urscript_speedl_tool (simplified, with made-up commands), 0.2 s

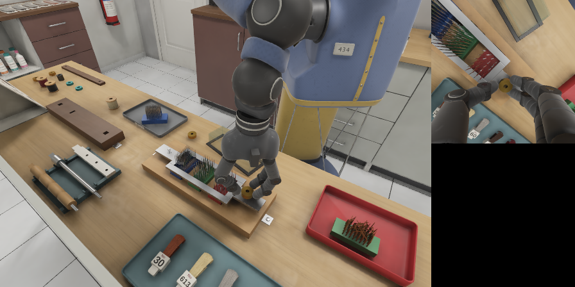R 64 435 341, 0 100 0, 100 0 7, 22, tips 0 -21 176, 15 23 178, -15 25 178. Base. Camera 512, -1 66 75, 100 1 0

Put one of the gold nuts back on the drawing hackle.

speedl(in_tool([0.000, 0.000, -0.046, 0.00, 0.00, 0.00]), a=5)
rq_move(211)
set_thumb([0.000, -0.005, 0.000])
set_index([0.000, 0.005, 0.001])
set_middle([0.000, 0.005, 0.001])
set_base([0.000, 0.000, 0.00])
